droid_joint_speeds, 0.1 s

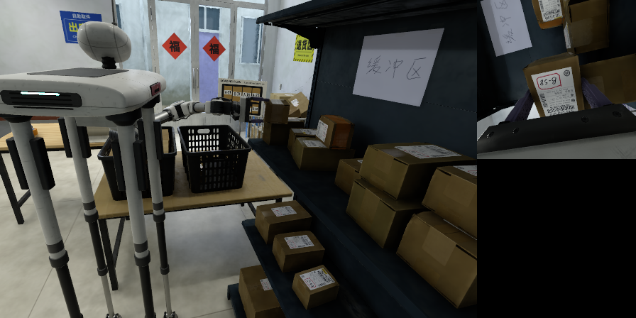R joints 33 100 74 113 156 53 13, 211 -652 668, -11 -99 0, -1 1 -100, 87. Torso joints 676. Base. Camera -913 -431 901, 92 -9 -39, -7 -100 5

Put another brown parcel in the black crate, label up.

[-0.04, 0.10, -0.10, 0.05, -0.15, 0.04, 0.03, 0.30, 0.000, 0.000, 0.000, 0.00]
